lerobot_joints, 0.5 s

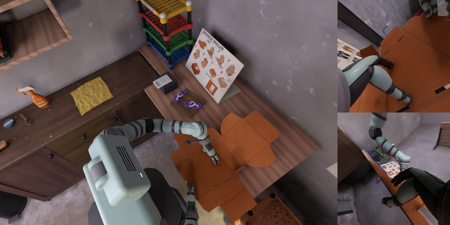R joints -30 13 -22 124 88 -40 -71, 257 -51 825, 44 53 -73, 46 56 69, 45, tips 13 11 105, 18 68 105, 4 68 105. L joints 40 28 -39 92 90 -81 -16, 450 41 832, 2 -3 -100, -11 99 -4, 81, tips 13 12 103, 18 -89 104, 3 -89 105. Torso joints 269. Base. Camera 157 -247 1941, 20 51 -84, 84 -53 -12
{"right_j1.pos": -30.5, "right_j2.pos": 12.7, "right_j3.pos": -21.9, "right_j4.pos": 124.5, "right_j5.pos": 88.1, "right_j6.pos": -39.8, "right_j7.pos": -71.4, "right_grip.pos": 55, "right_thumb_x.pos": 12.8, "right_thumb_y.pos": 10.8, "right_thumb_z.pos": 104.7, "right_index_x.pos": 17.6, "right_index_y.pos": 68.2, "right_index_z.pos": 105.4, "right_middle_x.pos": 3.7, "right_middle_y.pos": 67.6, "right_middle_z.pos": 105.5, "left_j1.pos": 40.2, "left_j2.pos": 28.5, "left_j3.pos": -39.0, "left_j4.pos": 92.4, "left_j5.pos": 90.1, "left_j6.pos": -80.6, "left_j7.pos": -16.0, "left_grip.pos": 100, "left_thumb_x.pos": 13.1, "left_thumb_y.pos": 11.6, "left_thumb_z.pos": 102.9, "left_index_x.pos": 17.8, "left_index_y.pos": -89.3, "left_index_z.pos": 104.2, "left_middle_x.pos": 2.7, "left_middle_y.pos": -89.1, "left_middle_z.pos": 104.6, "t1.pos": 268.7, "forward.pos": 0.0, "left.pos": 0.0, "turn_left.pos": 0.0}

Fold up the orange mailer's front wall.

{"right_j1.pos": -24.4, "right_j2.pos": 11.3, "right_j3.pos": -22.9, "right_j4.pos": 126.9, "right_j5.pos": 71.9, "right_j6.pos": -39.0, "right_j7.pos": -53.2, "right_grip.pos": 56, "right_thumb_x.pos": 12.8, "right_thumb_y.pos": 10.5, "right_thumb_z.pos": 104.7, "right_index_x.pos": 17.6, "right_index_y.pos": 68.3, "right_index_z.pos": 105.4, "right_middle_x.pos": 3.7, "right_middle_y.pos": 67.8, "right_middle_z.pos": 105.5, "left_j1.pos": 39.7, "left_j2.pos": 28.0, "left_j3.pos": -39.3, "left_j4.pos": 91.1, "left_j5.pos": 89.6, "left_j6.pos": -80.3, "left_j7.pos": -17.0, "left_grip.pos": 100, "left_thumb_x.pos": 12.9, "left_thumb_y.pos": 9.6, "left_thumb_z.pos": 103.9, "left_index_x.pos": 17.8, "left_index_y.pos": -89.0, "left_index_z.pos": 104.3, "left_middle_x.pos": 4.7, "left_middle_y.pos": -90.2, "left_middle_z.pos": 105.6, "t1.pos": 268.2, "forward.pos": 0.1, "left.pos": -0.1, "turn_left.pos": 0.0}
